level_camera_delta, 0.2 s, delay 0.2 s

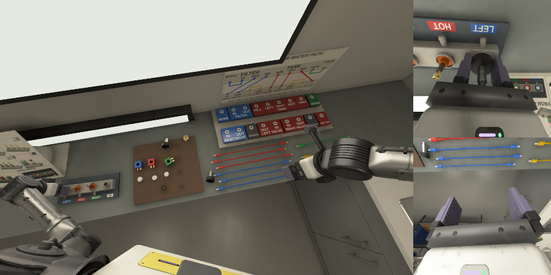R 307 505 93, -4 100 8, 94 1 33, 94. L -691 777 33, 0 100 0, -100 0 0, 40. Base. Head 12 69. Camera 837, 0 93 36, 100 0 0

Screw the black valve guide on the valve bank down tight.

R500500500 L500500500500534500492 B500500500
